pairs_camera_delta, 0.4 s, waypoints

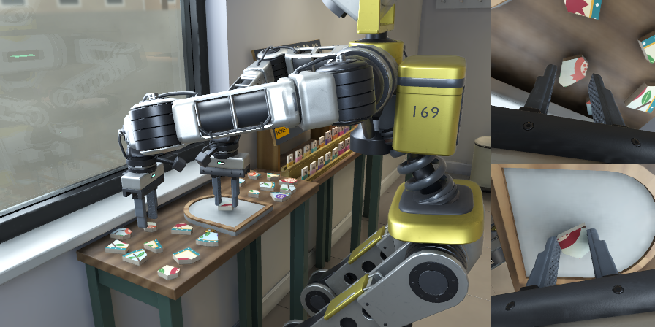R -47 92 1137, 3 94 33, -95 -8 31, 33. L -228 127 1079, 2 95 32, -29 31 -90, 39. Base. Camera 488, -3 -95 -32

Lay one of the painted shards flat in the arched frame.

R: position x=+0 y=+5 z=+2 grip=-4 | L: position x=+0 y=+8 z=+2 rotation rx=+0.1 ry=-0.1 rz=+0.1 | base forward=+0 left=+0 turn_left=+0.0
